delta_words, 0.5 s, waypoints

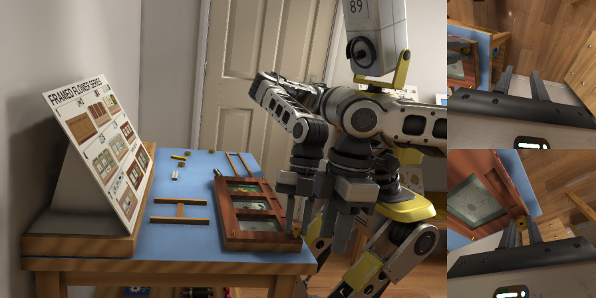R 193 350 632, -4 97 -26, 99 0 -15, 23. L 212 282 487, 0 100 0, 11 0 -99, 36. Base. Camera 403, 3 28 96, 99 -10 0

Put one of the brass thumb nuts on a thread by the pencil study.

R right 0 tipaway 0 open 15 L right 0 B500500500
